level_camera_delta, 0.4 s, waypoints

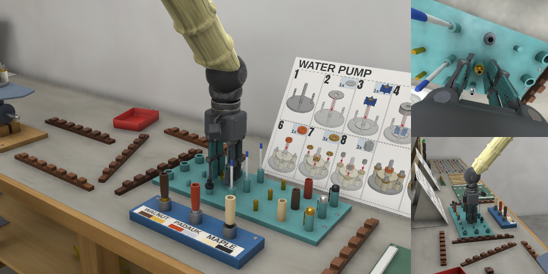R 43 467 970, 0 100 0, -79 0 61, 30. Base. Camera 509, 0 37 93, 100 0 0

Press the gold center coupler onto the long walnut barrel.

R500498500500500500470
